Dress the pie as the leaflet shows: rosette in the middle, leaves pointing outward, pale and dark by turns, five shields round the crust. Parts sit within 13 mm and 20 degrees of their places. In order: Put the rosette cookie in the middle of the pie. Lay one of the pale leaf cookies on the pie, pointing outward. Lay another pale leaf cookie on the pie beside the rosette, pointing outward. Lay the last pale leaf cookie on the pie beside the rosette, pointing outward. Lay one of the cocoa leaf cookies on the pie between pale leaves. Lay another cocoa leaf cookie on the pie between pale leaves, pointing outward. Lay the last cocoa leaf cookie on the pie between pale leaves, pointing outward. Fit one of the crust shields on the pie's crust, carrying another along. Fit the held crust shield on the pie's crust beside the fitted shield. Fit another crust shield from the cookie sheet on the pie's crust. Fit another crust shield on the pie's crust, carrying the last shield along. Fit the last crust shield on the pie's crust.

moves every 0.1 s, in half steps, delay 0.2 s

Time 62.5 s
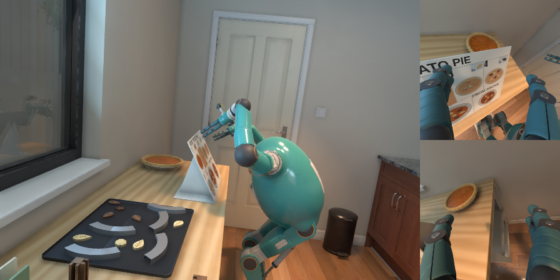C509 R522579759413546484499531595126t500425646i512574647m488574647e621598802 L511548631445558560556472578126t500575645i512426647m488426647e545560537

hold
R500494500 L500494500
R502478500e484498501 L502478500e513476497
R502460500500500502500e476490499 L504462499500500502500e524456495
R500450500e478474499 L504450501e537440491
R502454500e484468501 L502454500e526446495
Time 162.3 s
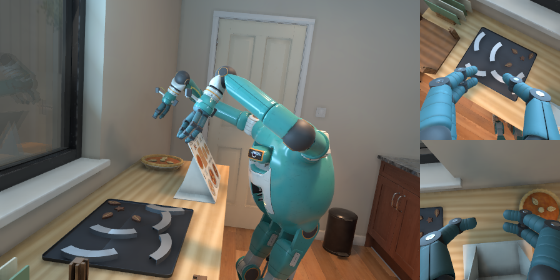C509 R441540612451587509513498599041t500470629i512529630m488528630e497518673 L485537484450584479464502593044t500531646i512470646m488470646e570526463

R506496449e496484463
hold
hold
hold
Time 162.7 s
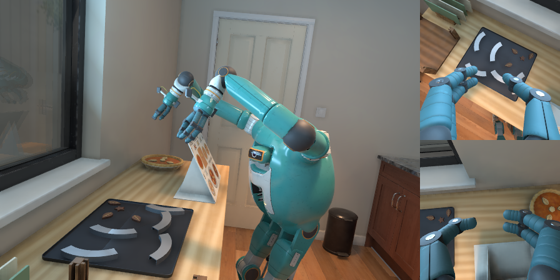C509 R443540597446584509514498599041t500470629i512529630m488528630e495513660 L485537484450584479464502593044t500531646i512470646m488470646e570526463

hold
hold
hold
B501502500
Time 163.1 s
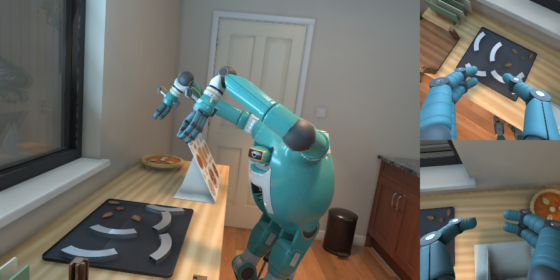C509 R443540597446584509513498599041t500470629i512529630m488528630e495513661 L485537484450584479464502593044t500531646i512470646m488470646e570526463

B502505500
B503508500
B504510500
B505512500
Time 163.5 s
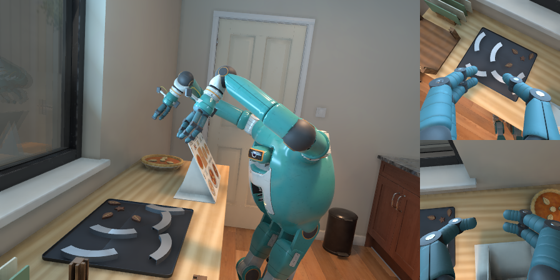C509 R443540596446584509513498599041t500470629i512529630m488528630e495513660 L485537483450584479464502593044t500531646i512470646m488470646e570526462

B506515500
B507517499
B508519499
B508521500
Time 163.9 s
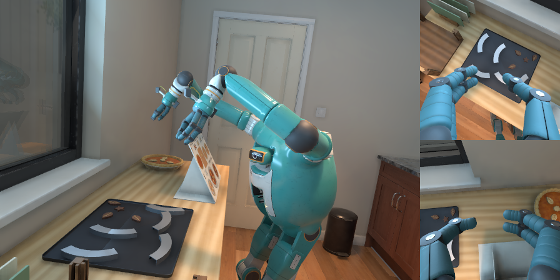C509 R443540590446584509513498599041t500470629i512529630m488528630e494513654 L484537476450584479464502593044t500531646i512470646m488470646e570526456

B509523500
B510525500
B511527499
B512529499
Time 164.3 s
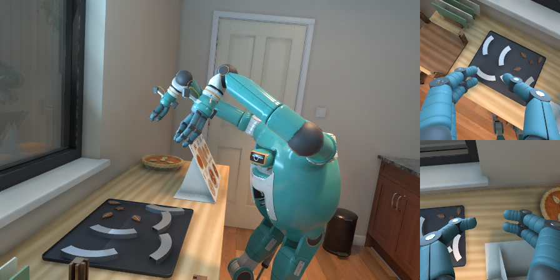C509 R443540580446584509513498599041t500470629i512529630m488528630e494513644 L484537466450584479464502593044t500531646i512470646m488470646e569526446

B513531500
B513532500
B513534499
B514535499
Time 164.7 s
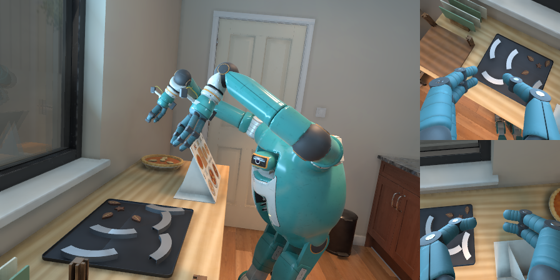C509 R442540568446584509514498599041t500470629i512529630m488528630e494513630 L483537454450584479464502593044t500531646i512470646m488470646e569526433

B515536500
B515537500
B515537499
B515538499
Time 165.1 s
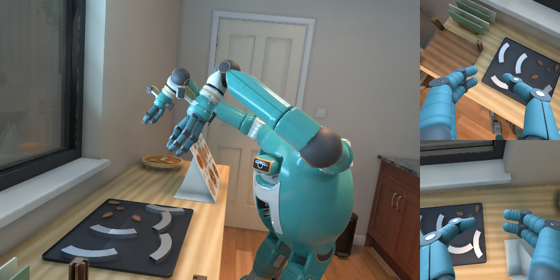C509 R441540549446584509514498599041t500470629i512529630m488528630e493513614 L483537435450584479464502593044t500531646i512470646m488470646e568526416

B516539499
B516539499
B516539500
R500502500 B516539500
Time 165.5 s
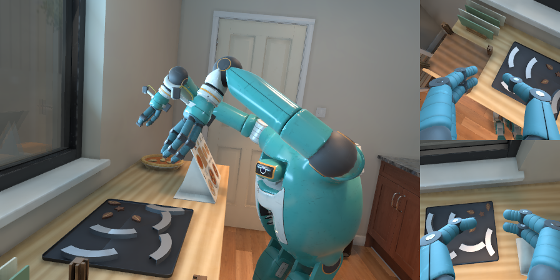C509 R441540531446584509514498599041t500470629i512529630m488528630e493513596 L482537417449584479465502594044t500531646i512470646m488470646e567526398

B516539499
B515539499
B515539499
B515538500
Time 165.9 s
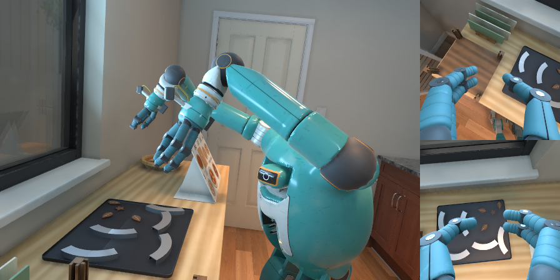C509 R440540512446584509514498599041t500470629i512529630m488528630e492513577 L481537398450584479465502594044t500531646i512470646m488470646e566526379

B515537500
B515536499
B515535499
B514534500
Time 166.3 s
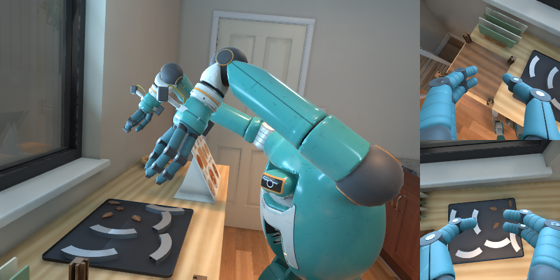C509 R440540494446584509514498599041t500470629i512529630m488528630e492513559 L480537380449584480465502594044t500531646i512470646m488470646e565526361

B513533500
B512532499
B512530499
B511528500
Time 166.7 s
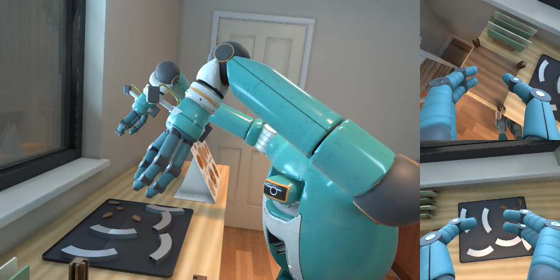C509 R439540478447584510515498599041t500470629i512529630m488528630e491513543 L479537364449584480465502594044t500531646i512470646m488470646e564526345

B511526500
B510524499
B509522499
B508520500
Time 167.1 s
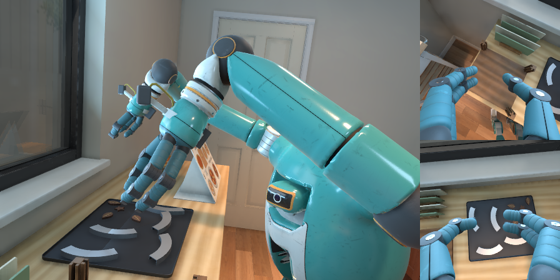C509 R438540465447584510515498599041t500470629i512529630m488528630e491513529 L478537351449584480465502594044t500531646i512470646m488470646e563526331

B507518500
B506515500
B505513500
B505511500
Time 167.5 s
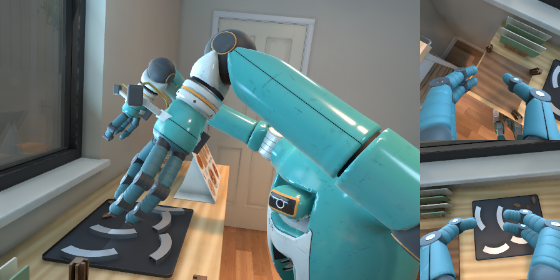C509 R438540457447584510515498599041t500470629i512529630m488528630e490513520 L478537343449584480465502594044t500531646i512470646m488470646e563526321

B504508500
B502506500
B501504500
hold
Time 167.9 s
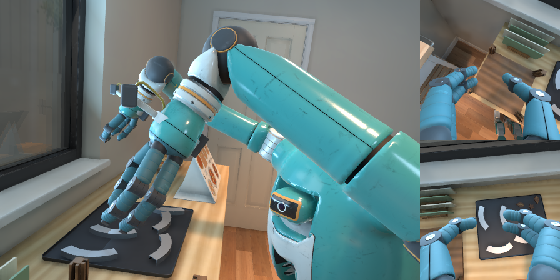C509 R437540451447584510515498599041t500470629i512529630m488528630e490513515 L477537337449584480465502594044t500531646i512470646m488470646e563526316

hold
hold
R489502539498500496500
R480506579500500492500
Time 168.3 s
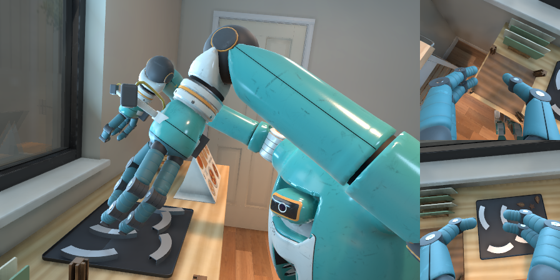C509 R438540451447584510515498599041t500470629i512529630m488528630e490513513 L478537337449584480465502594044t500531646i512470646m488470646e563526315

R474512601498500490500
R475518603498500490500
R475526603499502489500
R473532599499502489500
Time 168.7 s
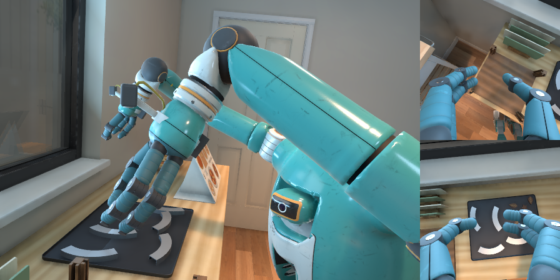C509 R434542465451587509515498599041t500470629i512529630m488528630e493515524 L478537337449584480465502594044t500531646i512470646m488470646e563526315

R474538598499500489500
R476542596497500489500
R476548593497500489500
R477554592499500489500
